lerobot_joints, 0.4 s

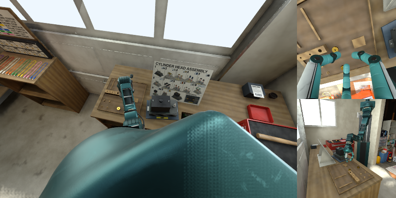R joints 25 23 80 10 -65 165, 539 -197 966, 0 0 -100, -98 20 0, 34, tips 0 -26 152, 21 12 152, -22 13 152. Torso joints 834. Base. Head -39 61. Camera 80 -41 1711, 37 -30 -88, -63 -77 0
{"j1.pos": 25.2, "j2.pos": 23.4, "j3.pos": 80.3, "j4.pos": 9.5, "j5.pos": -64.9, "j6.pos": 165.4, "grip.pos": 23, "thumb_x.pos": 0.0, "thumb_y.pos": -25.8, "thumb_z.pos": 152.2, "index_x.pos": 21.4, "index_y.pos": 12.3, "index_z.pos": 152.1, "middle_x.pos": -21.8, "middle_y.pos": 12.6, "middle_z.pos": 152.2, "t1.pos": 834.0, "forward.pos": 0.0, "left.pos": 0.0, "turn_left.pos": 0.0, "pan.pos": -39.4, "tilt.pos": 61.3}

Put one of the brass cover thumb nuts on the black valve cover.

{"j1.pos": 20.7, "j2.pos": 28.9, "j3.pos": 60.8, "j4.pos": 8.0, "j5.pos": -50.2, "j6.pos": 167.8, "grip.pos": 23, "thumb_x.pos": 0.0, "thumb_y.pos": -26.0, "thumb_z.pos": 152.0, "index_x.pos": 21.1, "index_y.pos": 12.3, "index_z.pos": 151.4, "middle_x.pos": -22.3, "middle_y.pos": 13.0, "middle_z.pos": 152.0, "t1.pos": 834.0, "forward.pos": 0.0, "left.pos": 0.0, "turn_left.pos": 0.0, "pan.pos": -39.3, "tilt.pos": 61.3}
